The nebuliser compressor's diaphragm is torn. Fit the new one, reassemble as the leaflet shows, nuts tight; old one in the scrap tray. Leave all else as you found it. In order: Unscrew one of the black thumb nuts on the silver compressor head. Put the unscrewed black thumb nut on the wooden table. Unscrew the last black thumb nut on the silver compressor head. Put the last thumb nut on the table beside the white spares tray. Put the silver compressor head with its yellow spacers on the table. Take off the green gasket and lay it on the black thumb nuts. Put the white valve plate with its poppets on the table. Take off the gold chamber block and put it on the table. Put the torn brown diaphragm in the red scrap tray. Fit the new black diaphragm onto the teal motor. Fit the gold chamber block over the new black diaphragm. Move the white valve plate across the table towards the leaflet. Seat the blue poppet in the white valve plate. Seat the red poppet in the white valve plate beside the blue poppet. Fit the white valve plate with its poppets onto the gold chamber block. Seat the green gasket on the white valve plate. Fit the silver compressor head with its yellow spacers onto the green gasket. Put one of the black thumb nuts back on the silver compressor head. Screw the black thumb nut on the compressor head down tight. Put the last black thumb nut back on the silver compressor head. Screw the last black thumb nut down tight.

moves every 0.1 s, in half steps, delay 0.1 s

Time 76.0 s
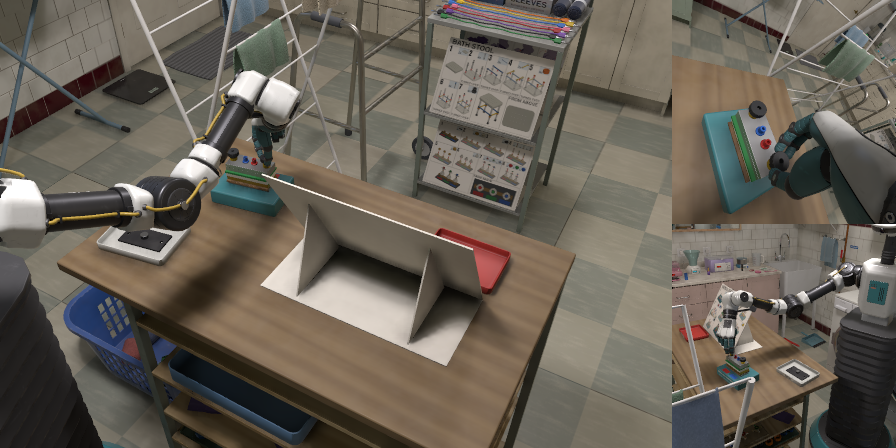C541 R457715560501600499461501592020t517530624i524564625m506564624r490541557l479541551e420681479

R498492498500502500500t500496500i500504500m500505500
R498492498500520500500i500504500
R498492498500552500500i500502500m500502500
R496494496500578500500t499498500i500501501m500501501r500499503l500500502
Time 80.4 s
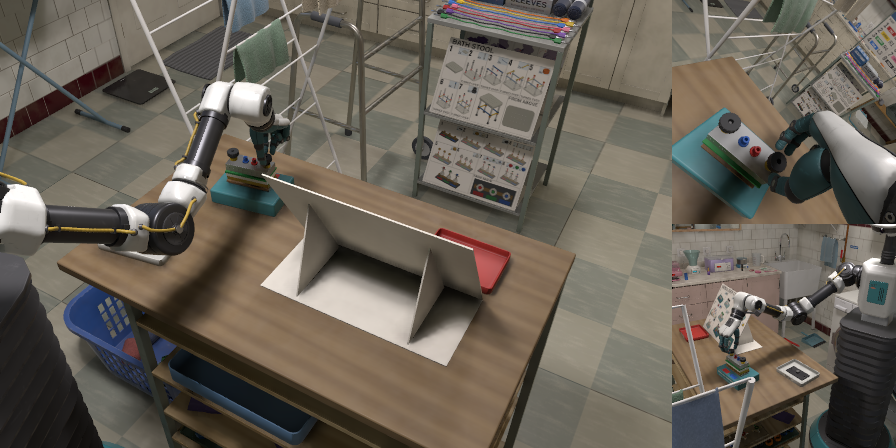C541 R457713560500600499529501596031t515524624i524570625m506570625r491539564l479539559e415694473

R496498500500624498500r500501501
R496498498500626498500
R498498498498614498500
R496498498498600498500
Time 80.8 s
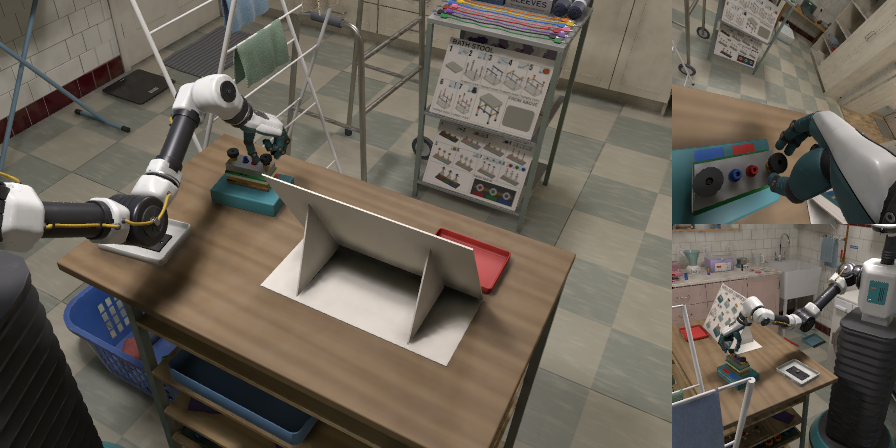C541 R457714561499600500592500539031t515524624i524570625m506570625r490540566l479539560e400695484

R498500498498588498500t500505500i500496500m500496500
R496498496498556498500
R496496496498520498500t500505500i500495500m500496500
R498496496500500500500i500499500m500499500
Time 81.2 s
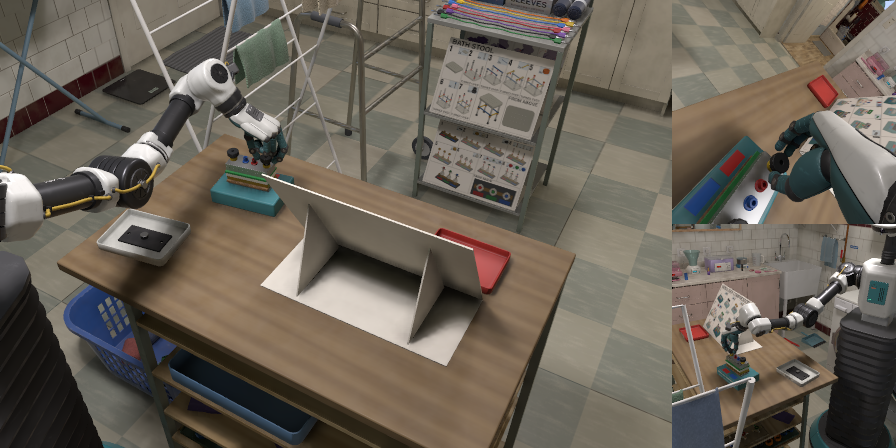C541 R457714561500600500598500481025t515527624i524567625m506567625r490540566l479539560e395682496

R498496498500490500500t500506498i499498499m500498499r500500498l500500499
R498496498500466500500t501510497i499496499m500496499r500500497l501500497
R498496498500436500500t501512497
R500496496500414500500i500495499m500495498r500500497l501501497
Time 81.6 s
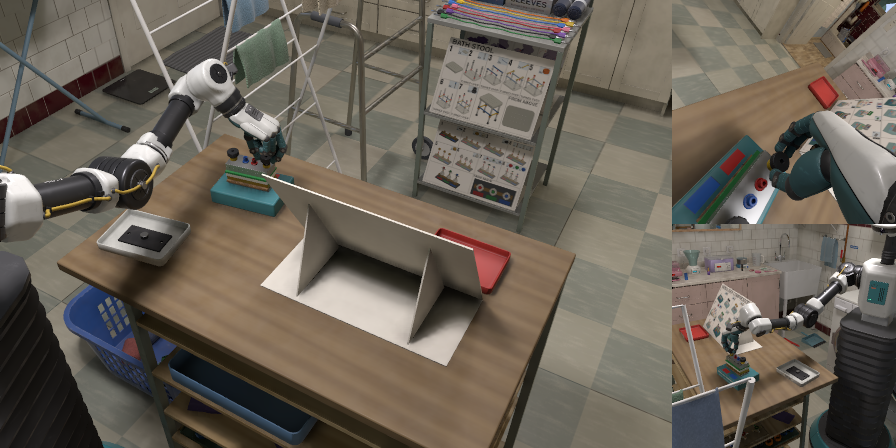C541 R457714561500600499599500490021t515529624i523565625m506566625r491540564l479539558e395685494

R500496496500394502500i499494498m500495498r500500497
R500496498500380502500l500500498
R500494498500374500500t500511497i499495499r499500497l500500498
R498494498502376500500t500512497l500500498
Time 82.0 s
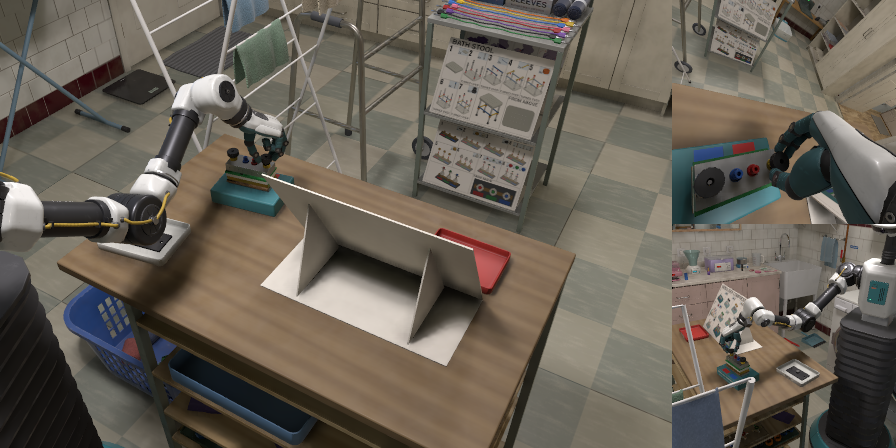C541 R457714561500600499582501557020t516529624i523564625m507565624r491540561l479540555e403696481

R498494498502382502500r500501497l500501498
R498494498502388502500
R498494498502400502500r500501498l500501498
R498494500502410502500
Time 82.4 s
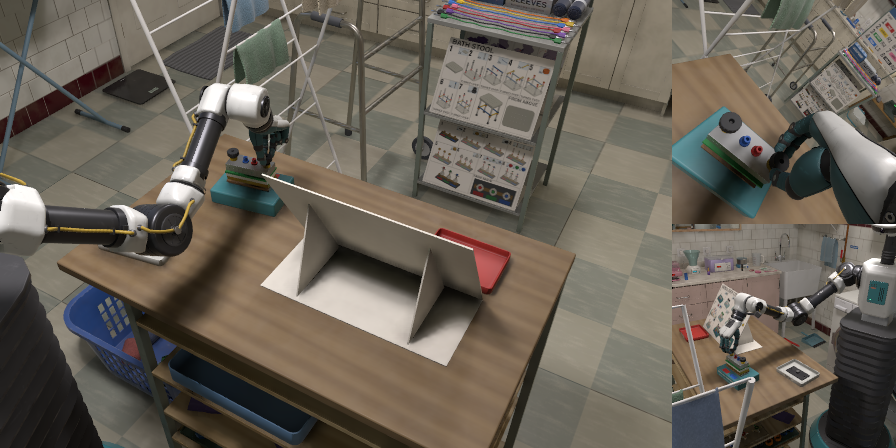C541 R457714560501600499514501599020t516530624i523564625m507565624r490541558l479541553e416693473

R498494500500418502500
R498492498500442502500r500501499
R496492498500470502500
hold
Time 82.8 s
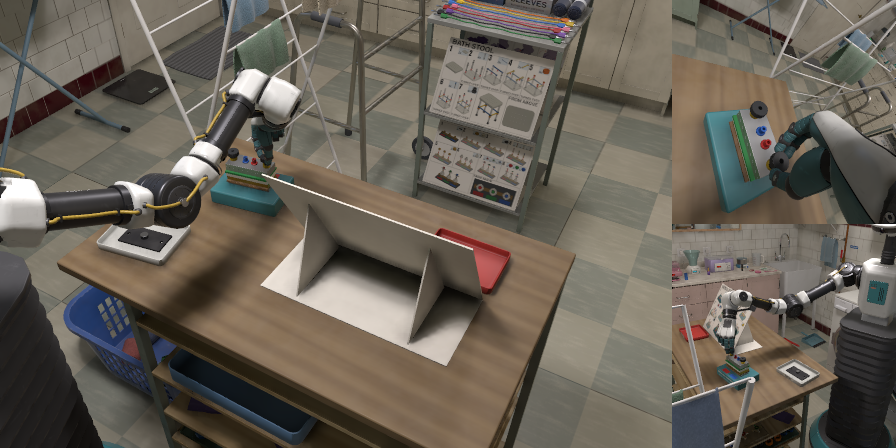C541 R457714561501600499459501591020t516530624i523564625m507565624r490541556l478541551e420680480

Rr499501499
hold
R498494498
R498486498
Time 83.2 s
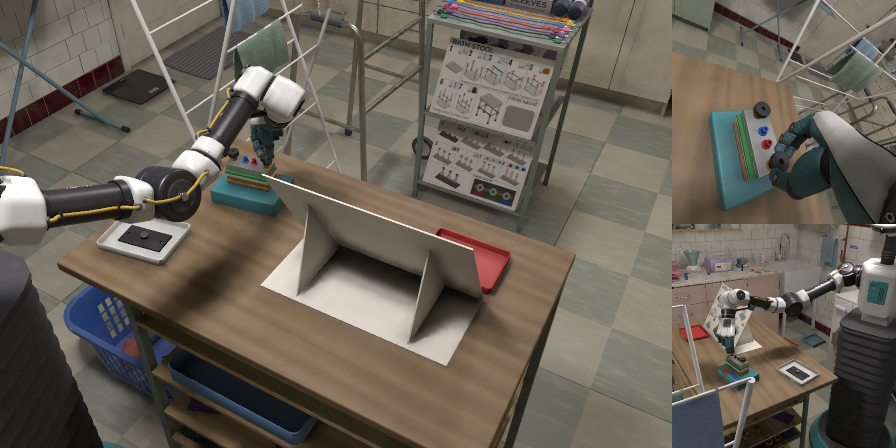C541 R457714561501600499456501590020t516530624i523564625m507565624r490542556l478541551e420679480

R496476496500502500500
R493468487502508500500
R488474473500516500500
R481490457500526500500
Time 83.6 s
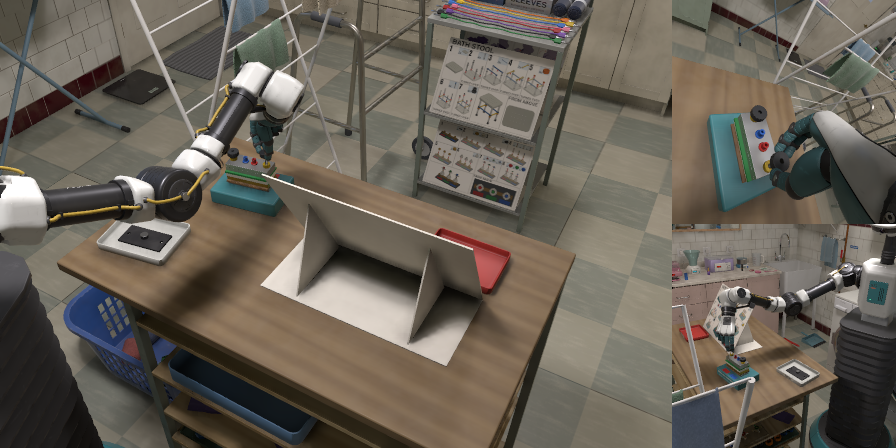C541 R457710560500600499458501591020t515530624i524564625m507565625r490542556l478541551e421680479

R476504448500534500500
R471512442500538500500
R469530438500540500500
R467560432500544502500
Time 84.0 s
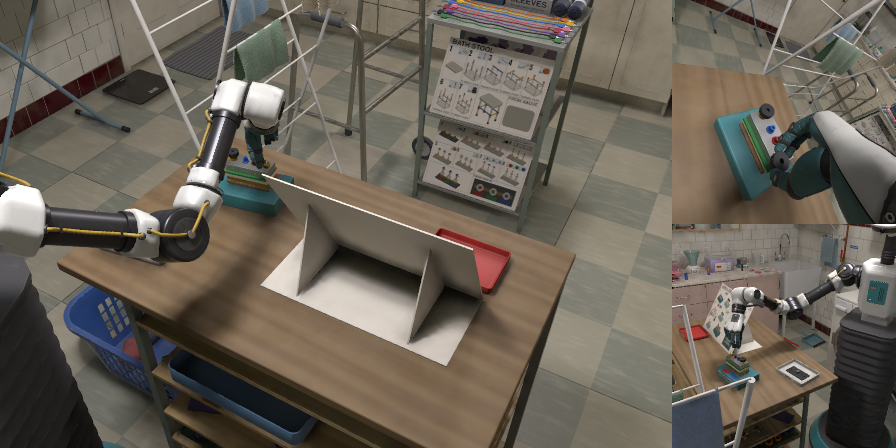C541 R453711550501600499479501598020t515530624i524564625m507565625r490542556l478541551e425691462

R464584429500548502500
R466596428500546500500
R471588438500540500500
R476570454500532500500
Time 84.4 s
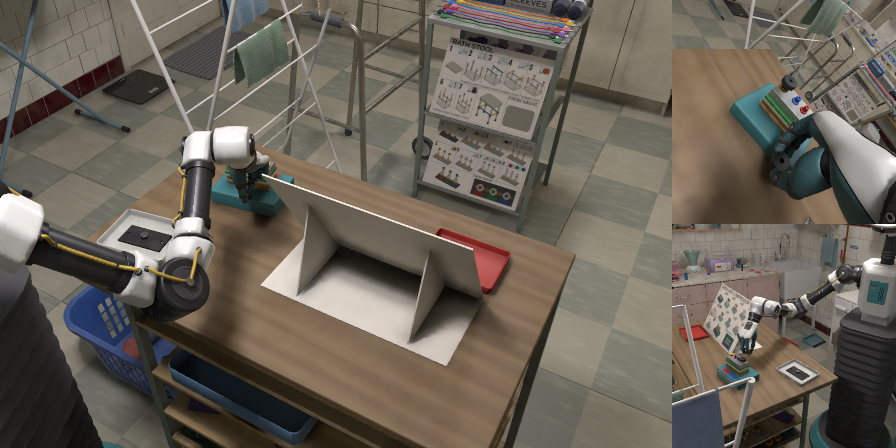C541 R446726537501600500511500599020t515530624i524564625m507565625r490542556l478541551e427701438

R484542471500520500500
R491520487
hold
hold
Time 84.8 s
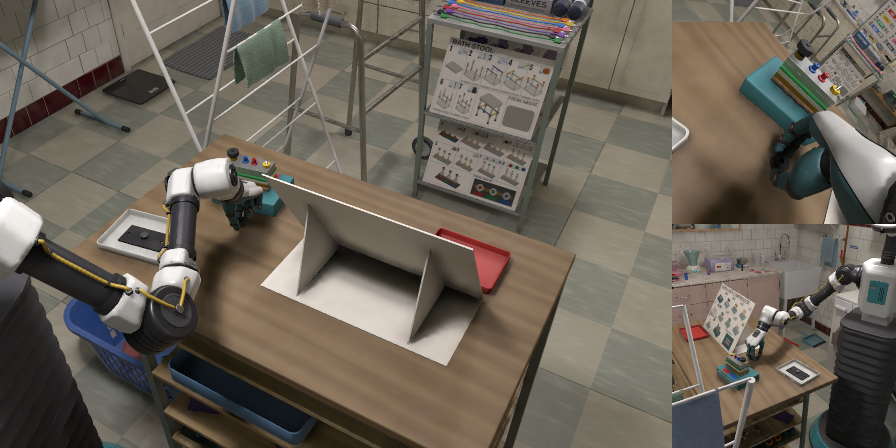C541 R443737530501600500526500596020t515530624i524564625m507565625r490542556l478541551e423705429

hold
hold
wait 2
R498498502500502500500
hold
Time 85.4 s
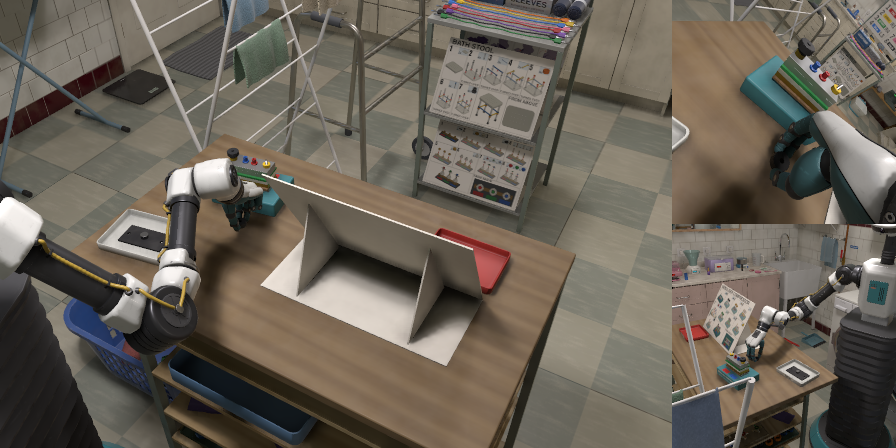C541 R443737530500600499526500597020t515530624i524564625m507565625r490542556l478541551e423705429

hold
hold
R498510498
R496522498
R496524498
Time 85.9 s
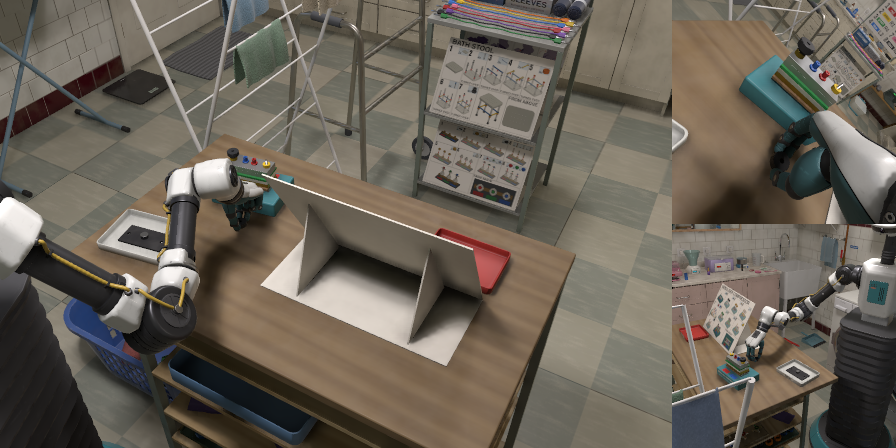C541 R443738530500600500527500596020t515530624i524564625m507565625r490542556l478541551e422706429

R496518498t501508498i500496499m499496499
Rt500503500i500499500m500499500
R498502500t500499500i500501500m500501500
R498498500t500497500i500503500m501503500
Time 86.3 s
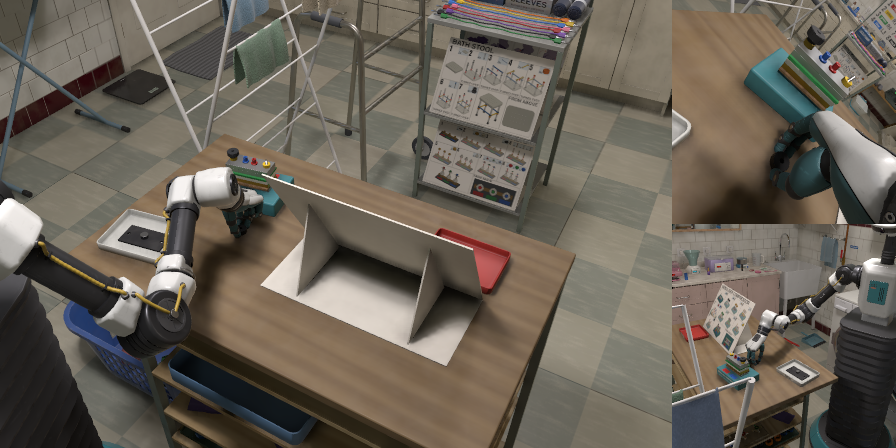C541 R443743530500600499527500596021t515530624i524565625m506565625r490542556l478541551e420708429

Rt500495500i500505500m500505500
Rt500494500i500506500m500506500r500500503l500499502
Ri500504500m500503500r500499503l501498505
Rr500498507l500499504
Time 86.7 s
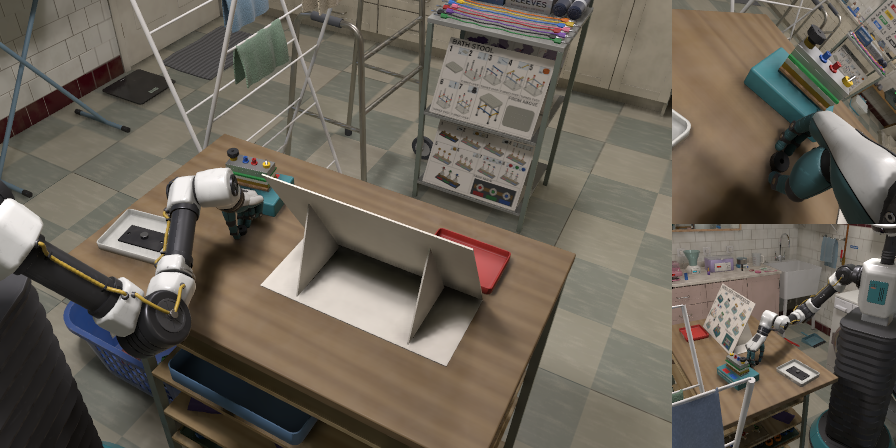C541 R443743530500600499527500596031t515525624i524570625m507570625r490542556l478541552e420708429

Rr500500504
Rr500500503l500500502
Rr500500502
Rr500500502l501500502
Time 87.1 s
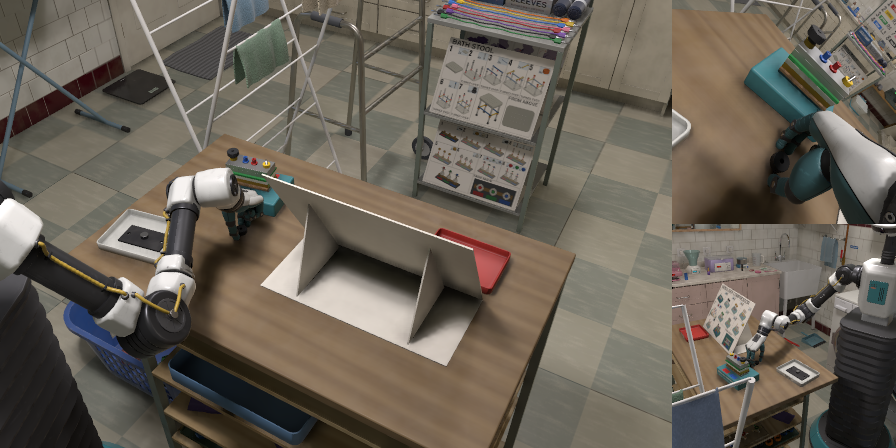C541 R443743530500600499527500596034t515522624i524571625m507571625r490541563l478540557e420708429

Rr500500502
Rr500500502l500500502
R498488500l500500501
R498474500r500499501
R497454508t500499500i500501500m500501500r500499501l501499501
R494436527500504500500
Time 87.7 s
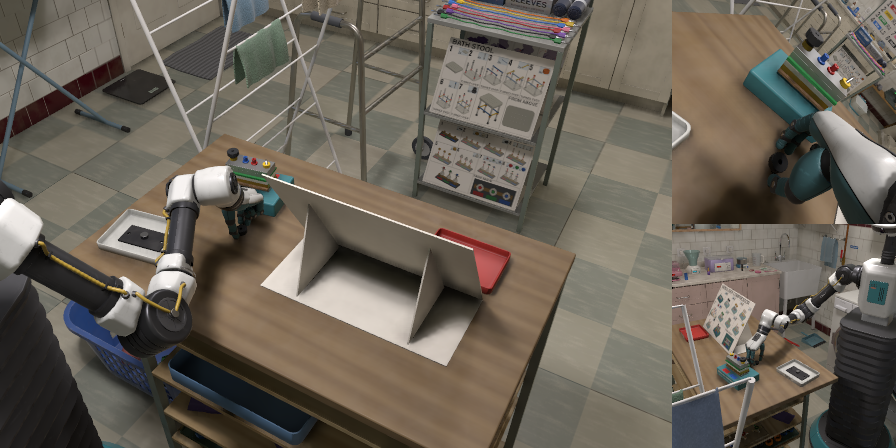C541 R443741530500600500527500596034t515522624i524571625m507571625r490541565l478540559e421707429

R492418547500506500500
R487408563500508500500
R486404571500510500500
R484406574500512500500
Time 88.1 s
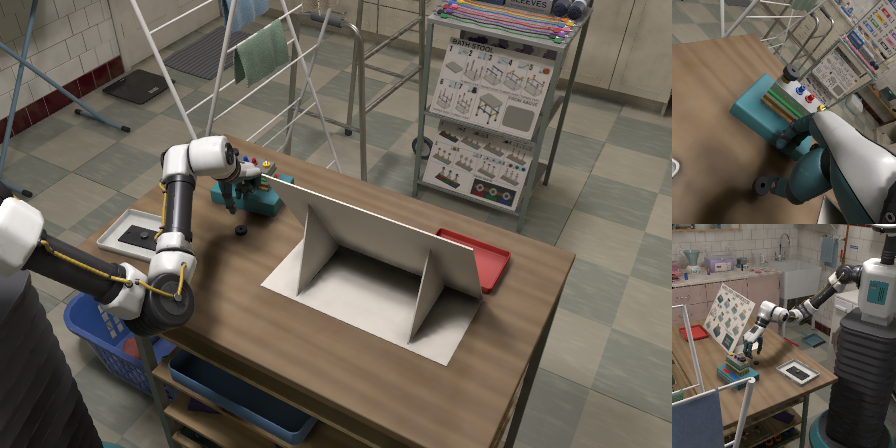C541 R442726538500600500531500595036t515521624i524572625m507572625r490540566l479539560e418707443

R486416579500512500500
R485436589500514500500
R483464592500514498500
R481486588500514498500
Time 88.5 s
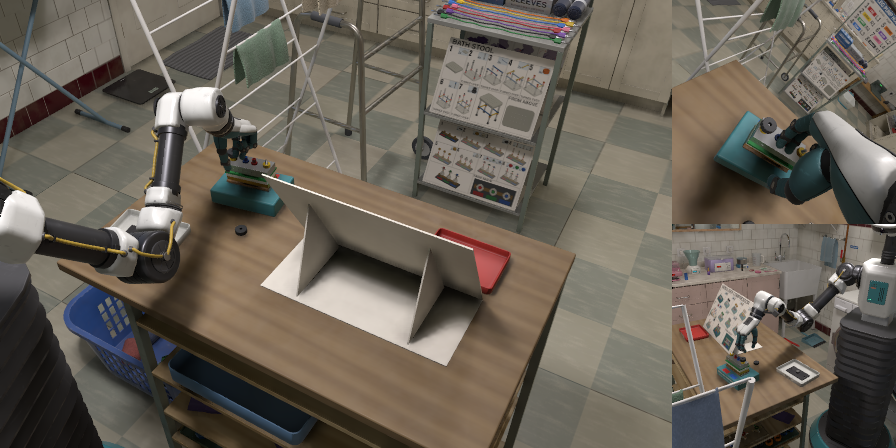C541 R439710555499600500539501592036t515521624i524572625m507572625r490540566l479539560e407703469

R485498563500510498500
R492500531
hold
hold
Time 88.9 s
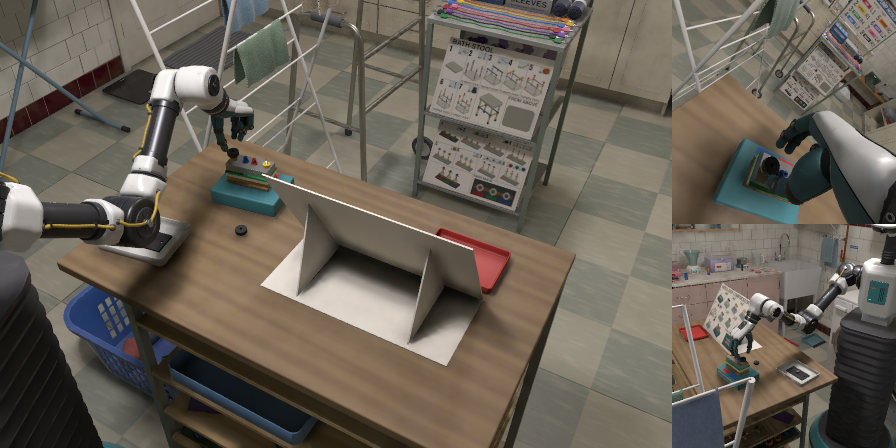C541 R437709569500600499545501589036t515521624i524572625m507572625r490540566l479539560e398697483

hold
hold
hold
R496516498
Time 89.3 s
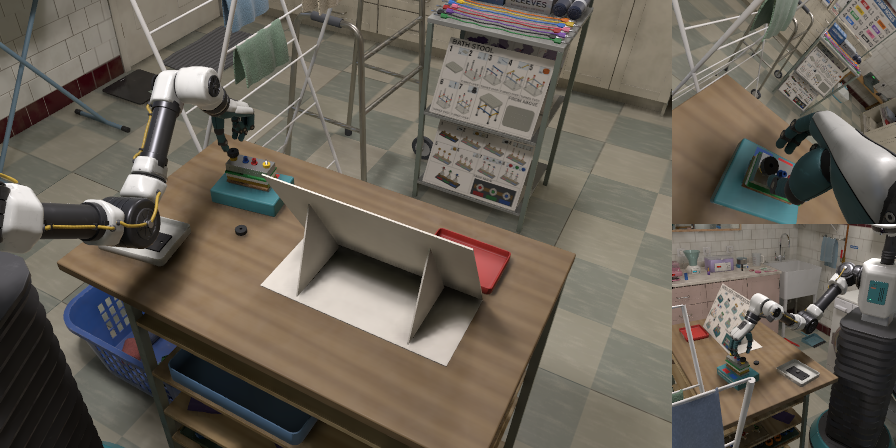C541 R437709568500600499545501589036t515521624i524572625m507572625r490540566l479539560e398698483

R498532498
R498532496
R498516498
R496506498
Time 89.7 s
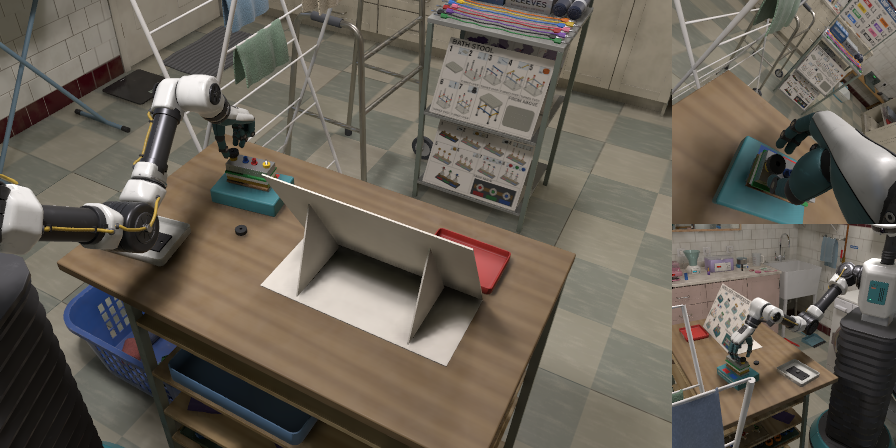C541 R437714569500600499545501589036t515521624i524572625m507572625r490540566l479539560e397700481

hold
R498496498
Rt500505500i500495500m500496500
hold
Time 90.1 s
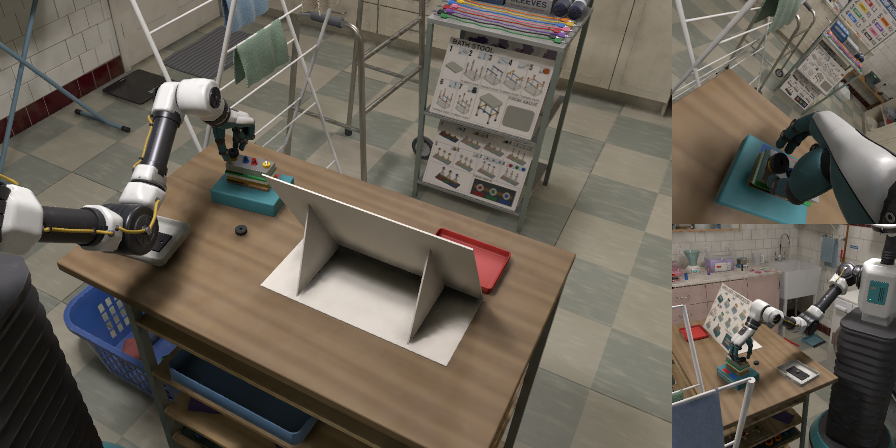C541 R437715568500600499545501589036t515521624i524572625m507572625r490540566l479539560e397700481

R498498498t500505500i500495500m500496500
Rt500505500i500495500m500496500
Rm500496500
Rt500504499i499499500m499499500r500500499l500500499
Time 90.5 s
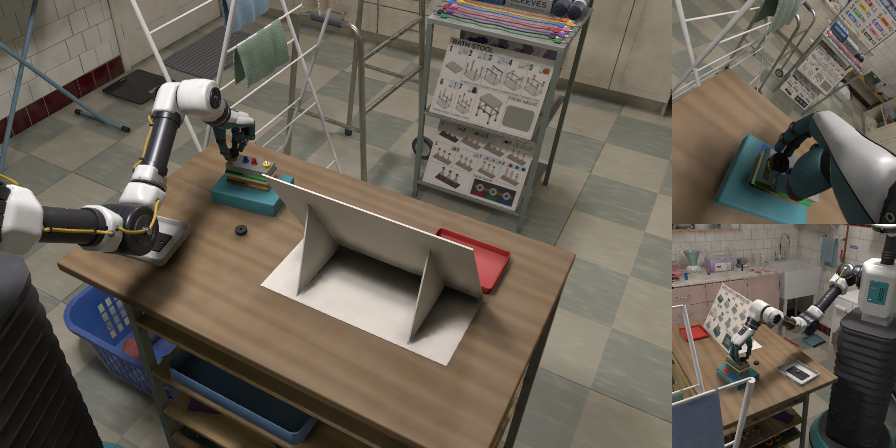C541 R437715568500600499545501589024t515527625i524565625m507567625r490540566l479539560e397700481

Rt501510497i499497499m499498499r500500497l500500498
Rt501516495i499494498m499495498l501500497
Rt501516495m500495498r500500497
Rt501517495i499493498m500495498r500500497l501501497
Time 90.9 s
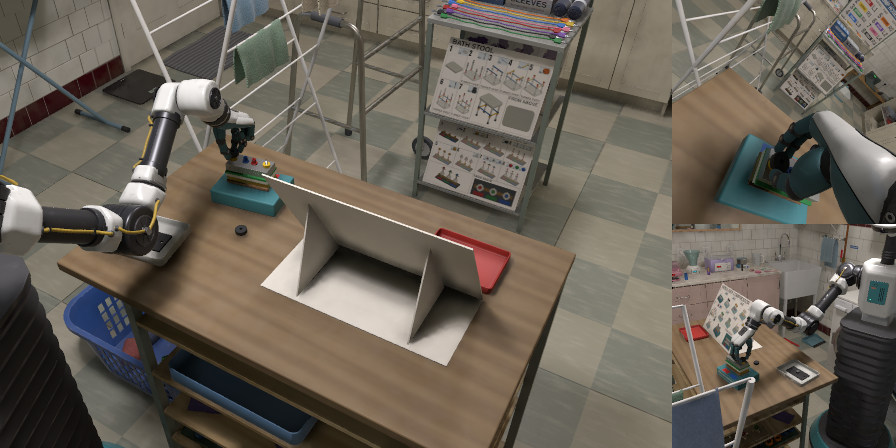C541 R437716568500600499545501589020t515529624i523564625m506565624r490540564l479539557e397700481

Rr500500497
Rt501519494i499491497m500493497r500500497l500500498
Rr500501497l500500498
Rm500493498l500500498
R498494500502478500500r500501497l500501498
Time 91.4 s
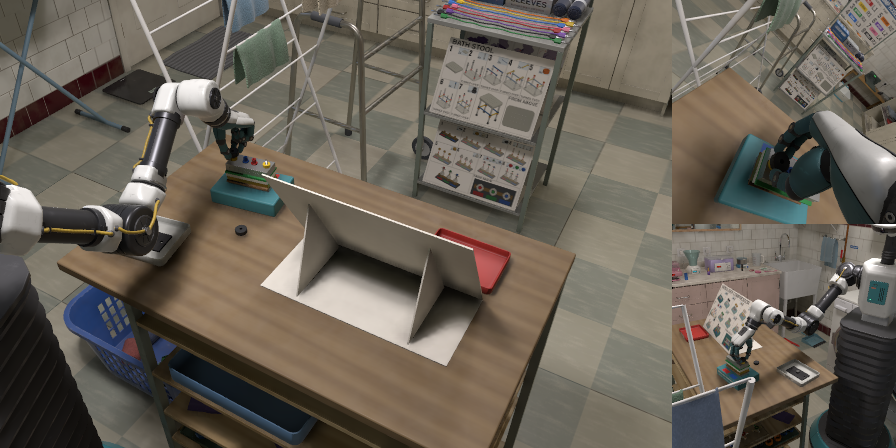C541 R437716568500600499545501589019t515529624i524563625m506564624r490540559l479540554e397700481

R498494500502442500500
R500494500500412500500
R500494500500400500500r500501499l500501499
R498494500502398502500
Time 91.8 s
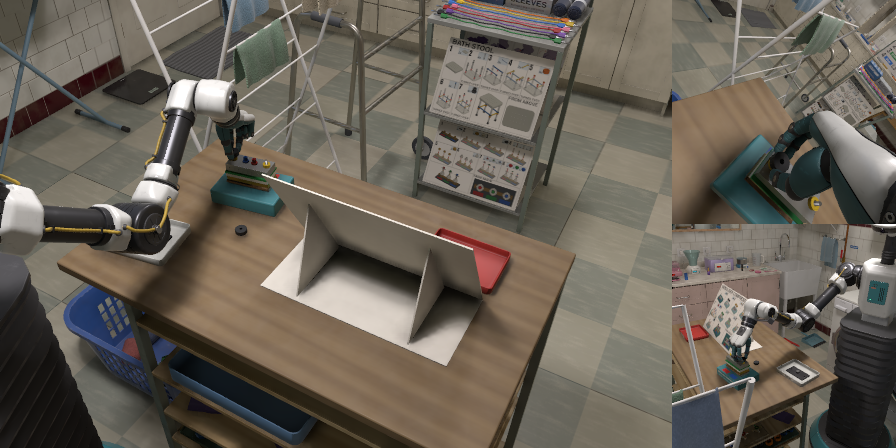C541 R437716568500600499504501600019t515529624i524563625m506564624r490541557l478540552e403698479

R498494500502398502500
R498494500502422502500t500510497i499496499m500497499
R498492500502460502500t499500500i500499500m500500501r500499500
R496492498502490500500t500498500i500502500m500502500
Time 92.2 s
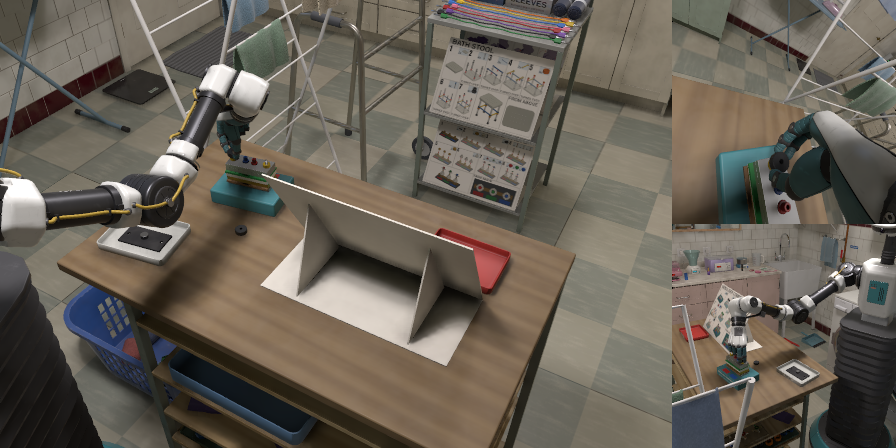C541 R437716568500600499447501585020t516528624i524563625m506563624r490542556l478541551e411686484

R498494498502502500500t499497500i500504500m500505500
R498494498500526500500i500504500
R498492498500562500500
R496492496500592498500t500499500r500500501l500499501
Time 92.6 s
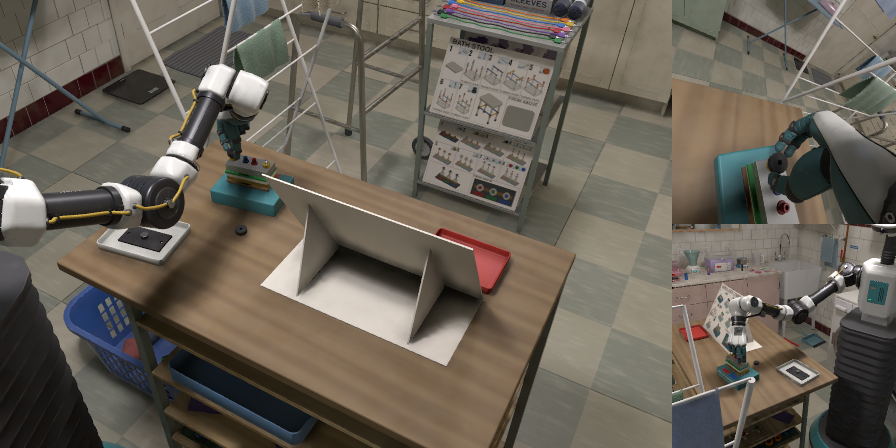C541 R437715569500600499457500590028t515525624i524567625m506568625r490541557l478541551e411686484

R496494496500606498500i500501500m500501500r500500503l501498502
R496496498500612500500t500499500i500502500r500499504l501498506
R498498500500618500500m500501500r500500506
R498496500500620498500l500500503
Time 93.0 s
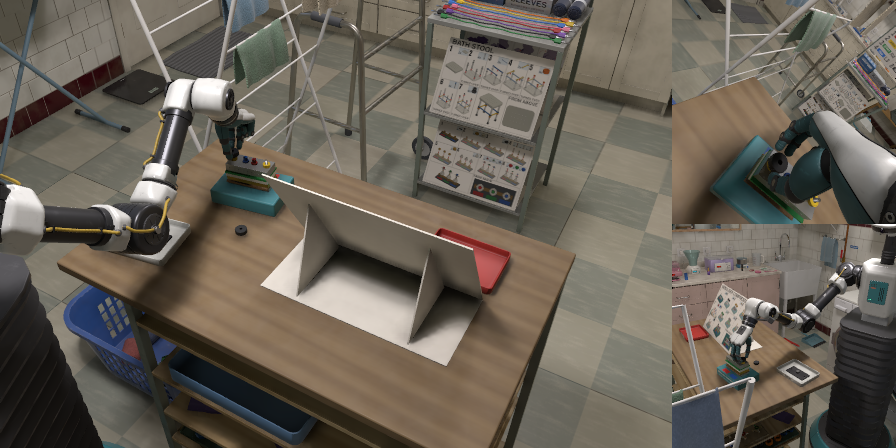C541 R437715568499600500530501595030t515524624i524569625m506569625r490540560l479539555e403698479

R498496500498622498500r500501503l500500502
R496498498498626498500i500501500r500500502l500500502
R496500498498618496500r500500502
R496500498498608496500
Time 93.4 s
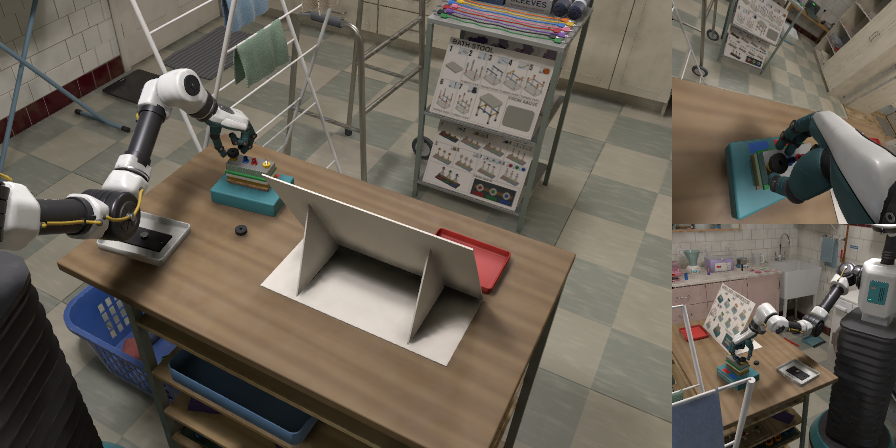C541 R437715568499600500592501539031t515524624i524570625m506570625r491540564l479539558e388697488

R498498498498584498500t500505500i500496500m500496500l500500501
R498498496498544498500
hold
R498496496500498500500t499500500i500501500m500501500
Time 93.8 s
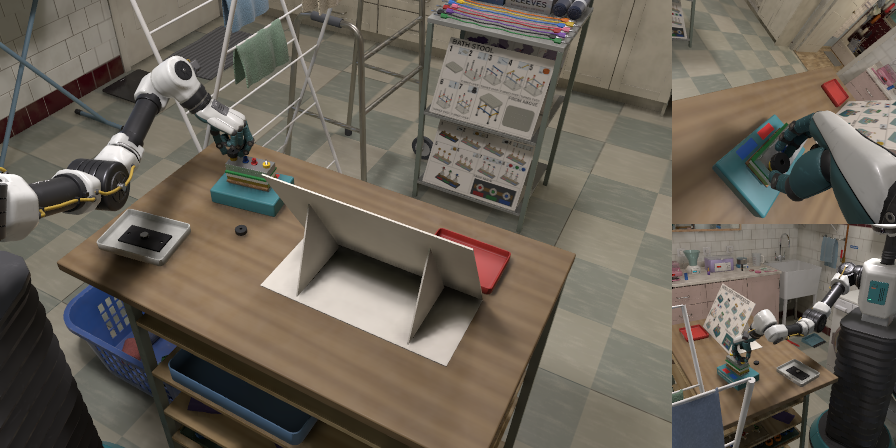C541 R437715569500600500600500493024t516527624i524567625m506566625r490541565l478539560e383686497

R498496498500478500500t500506499i499498500m500498500l501500499
R498496498500442500500t501514496i499495499m500495498r500500497l501500497
R498496498500410500500t502519494i499492498m500492497
R500496496500388500500t501517494l501500497
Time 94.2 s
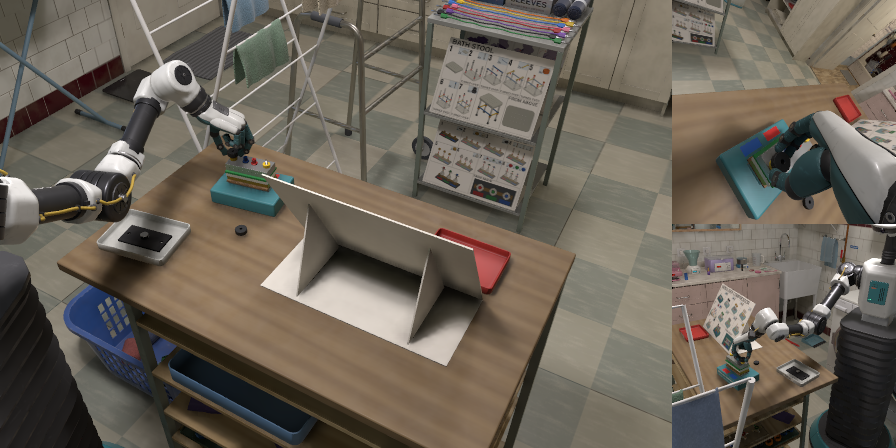C541 R437716569500600500598500519020t517530624i523565625m506565624r491541564l479539558e384691494

R502496498500376500500t499517494i499493498m500491497r499500497l501500497
R502494498502374500500t498517495
R502494500502378500500r500500497l500500498
R500494500502380502500m500493498r500501497l500500498
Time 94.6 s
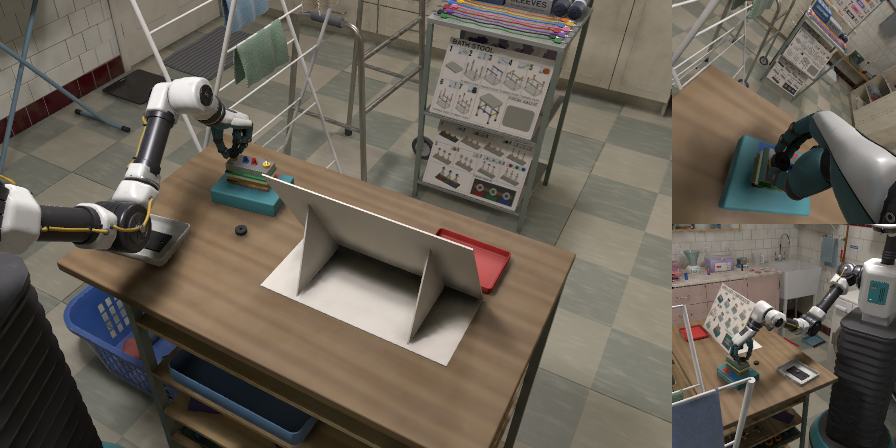C541 R437716568500600499551501586019t518530624i523563624m506564624r490540561l479539555e394700482

R500494500500382502500
R500494500502388502500
R500494500502394502500t497518494r500501498l500501499
R500494500502412502500t498511497i500497500m500496499r500500499
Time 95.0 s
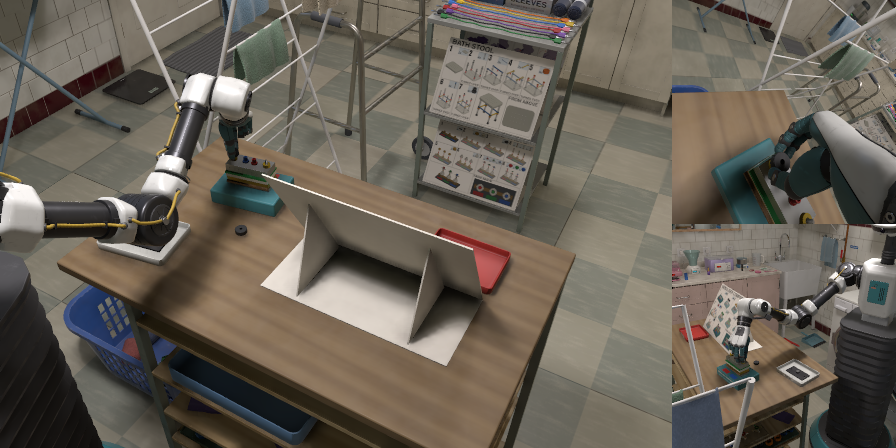C541 R437716568501600499474502596019t518530624i523563624m506564624r490541558l479539553e408693480

R500492500502450502500t500502500i500499500m500499500r500500501l500500501
R498492502502486502500t500498500i500501500m500502500l500499501
R498494500502502500500t499497500i500504500m500504500r500500501
R498494498502520500500t499497500m500504500
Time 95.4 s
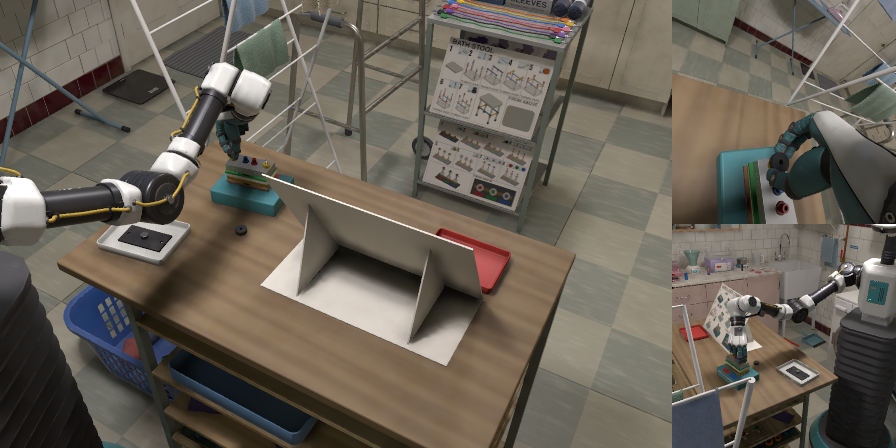C541 R437715569500600499446501584023t519527625i524564625m506565625r490541559l478539553e411684485

R498492498500554500500i500502500
R498492498500586500500
R496492498500604500500t498498500i500501500m500501500r500500502l501500502
R496494498500610500500i500502500
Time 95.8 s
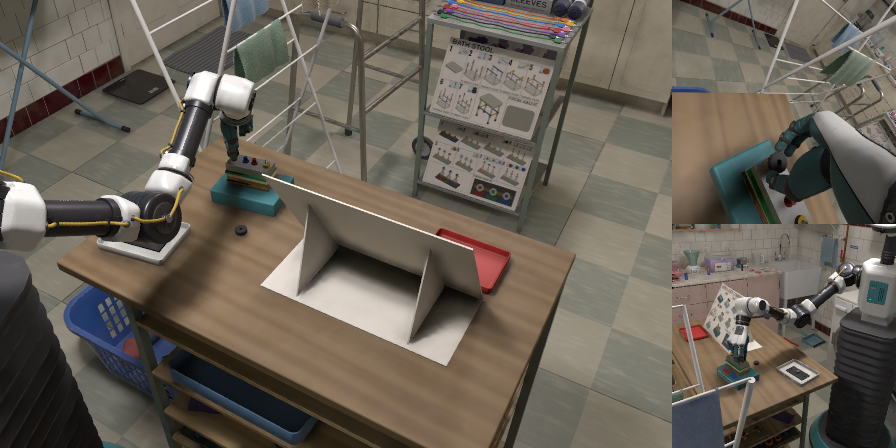C541 R437715568500600499486501599028t518525625i524567625m506569625r490541559l478539553e409692480

R496496498500616498500t498499500l500501504
R496498500500620498500t498499500i500502501m500501501r500500502l500500503
R496498500498624498500l500500503
R498498500498626498500i500501500m500501500r500500502
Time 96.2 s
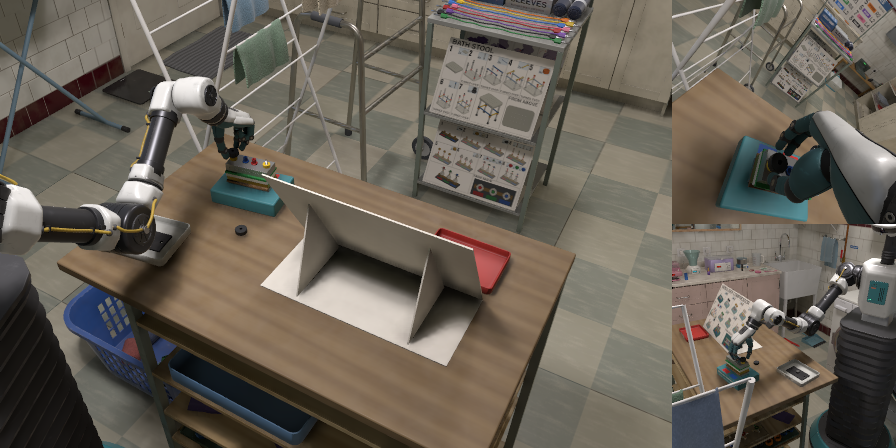C541 R437715568499600500563500577031t516524625i524570625m506570625r490541562l479539557e396700482

R496500498498618498500r500500502l500500502
R496500498498610496500
R498498498498592496500t500506500i500495500m500495500r500499503
R498496498498552498500i500496500m500495500
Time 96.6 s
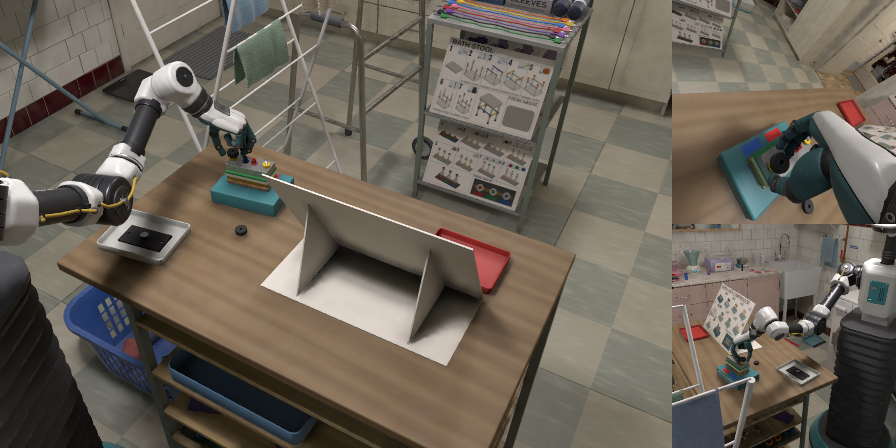C541 R437715569500600500600500508032t515523625i524570625m507571625r490541564l478539559e384692493

Ri500496500
R497498492498498500500i500499500m499500500
R498496494500484500500t500507498i500498499m500498499r500500499l501500499
R498498498500450500500t500513496i499495499m500496498r500500497l501500497
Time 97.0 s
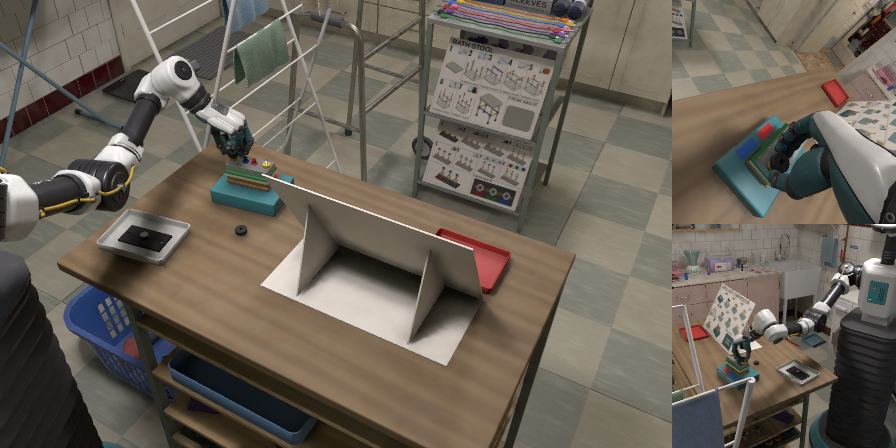C541 R437715569500600500600500495024t516528625i524566625m506567625r490540566l478539559e383687497

R498498498500416500500t500517495i499494498m500494497
R500496498500390500500t500517494i499493498m500493497r500500497l501500497
R502496498500380500500t500517494r500500497l501500497
R502494498500374500500
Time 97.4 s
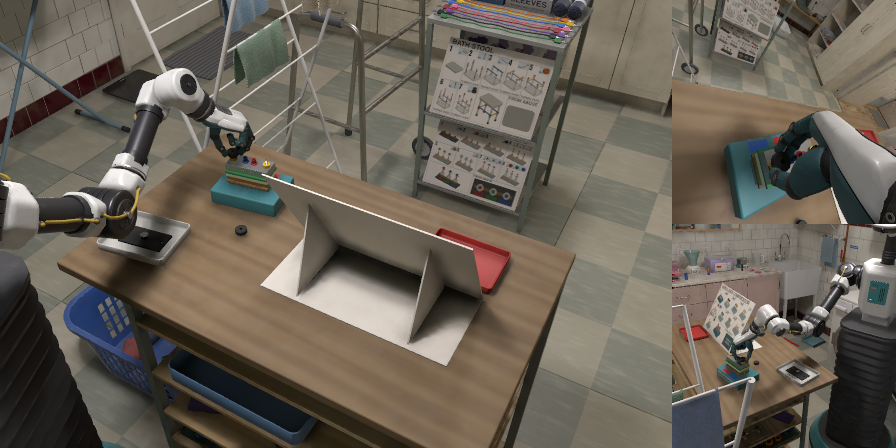C541 R437716568500600499585501553019t517530624i523564624m506565624r491540562l479539556e386697489

R500494498502376500500r500500497l500500498
R500494500502378500500r499500497l500500498
R500494500502382502500
R500494500502386502500
